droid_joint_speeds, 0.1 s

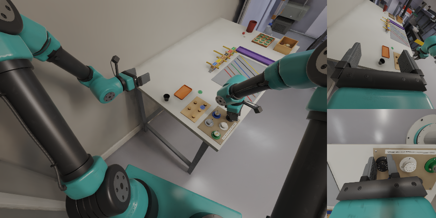R joints -15 46 116 -53 49 -14, 567 -159 40, -7 -35 -93, -98 22 0, 28. L joints 34 19 131 116 58 24, 501 335 206, 91 -38 -16, -33 -91 26, 94. Camera 37 27 691, 54 22 -81, 38 -93 0

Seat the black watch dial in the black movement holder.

[0.01, 0.02, 0.00, -0.02, -0.01, 0.02, 0.73, 0.00, 0.00, 0.00, 0.00, 0.00, 0.00, 0.00]
